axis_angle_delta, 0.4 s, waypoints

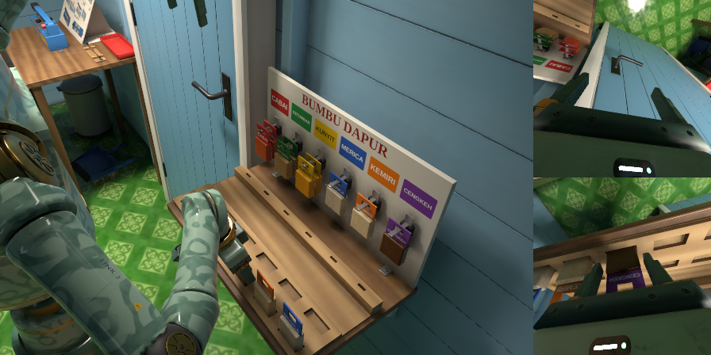R 374 -282 55, 31 -1 -95, 1 100 0, 71. L 522 164 445, 18 14 -97, -16 98 11, 110. Base. Camera 98 -777 780, 44 63 -64, 82 -57 0

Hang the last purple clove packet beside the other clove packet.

right position: 0.0 0.0 -0.1; rotation: 0.57 0.82 -0.08 0.5; gripper: 5.0
left position: 0.0 0.0 0.0
base: 0.0 0.0 0.0
